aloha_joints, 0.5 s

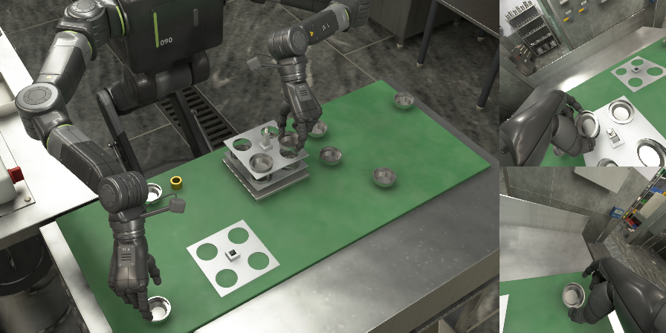R joints 93 42 -88 55 -116 60 -118, 709 -397 77, 12 16 -98, 79 -61 0, 44, tips 15 7 124, 16 87 126, 6 44 74, -10 40 66, -21 39 59. L joints 95 34 -82 107 60 -77 79, 528 56 131, 0 -20 -98, -100 0 0, 33, tips 15 -13 124, 15 -78 125, 7 -45 64, -10 -42 57, -21 -41 52. Torso joints 246. Base. Camera 1326 -574 1079, -58 38 -72, 54 84 1
[1.662, 0.600, -1.431, 1.876, 1.042, -1.348, 1.373, 0.34, 0.015, -0.013, 0.124, 0.015, -0.078, 0.125, 0.007, -0.045, 0.064, -0.010, -0.042, 0.057, -0.021, -0.041, 0.052, 1.626, 0.728, -1.532, 0.960, -2.033, 1.043, -2.065, 0.46, 0.015, 0.007, 0.124, 0.016, 0.087, 0.126, 0.006, 0.044, 0.074, -0.010, 0.040, 0.066, -0.021, 0.039, 0.059, 0.246, 0.000, 0.000, 0.000]

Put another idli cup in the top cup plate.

[1.660, 0.602, -1.432, 1.873, 1.041, -1.345, 1.370, 0.18, 0.015, -0.021, 0.123, 0.016, -0.070, 0.124, 0.007, -0.045, 0.065, -0.011, -0.042, 0.057, -0.021, -0.041, 0.052, 1.623, 0.724, -1.532, 0.955, -2.039, 1.036, -2.062, 0.45, 0.015, 0.007, 0.124, 0.015, 0.087, 0.126, 0.006, 0.044, 0.074, -0.010, 0.040, 0.066, -0.021, 0.039, 0.059, 0.246, 0.000, 0.000, 0.000]
